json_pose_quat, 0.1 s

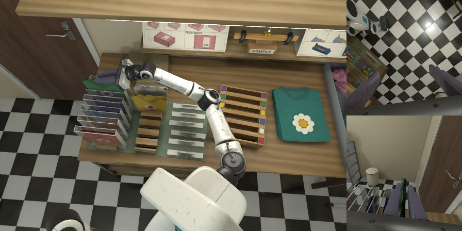R 750 -168 354, 75 54 -37, 59 -81 0, 18. L 260 529 332, 8 -6 -100, -6 100 -6, 128. Base. Camera 109 22 1253, 26 -29 -92, -74 -67 -1
{"right": {"position": [0.750, -0.168, 0.354], "rotation": [0.174, -0.789, -0.254, -0.532], "gripper": 0.018}, "left": {"position": [0.260, 0.529, 0.332], "rotation": [0.039, -0.034, 0.998, -0.030], "gripper": 0.128}, "base": [0.000, 0.000, 0.000]}

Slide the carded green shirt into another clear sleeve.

{"right": {"position": [0.750, -0.168, 0.303], "rotation": [0.174, -0.790, -0.254, -0.531], "gripper": 0.000}, "left": {"position": [0.259, 0.529, 0.332]}}
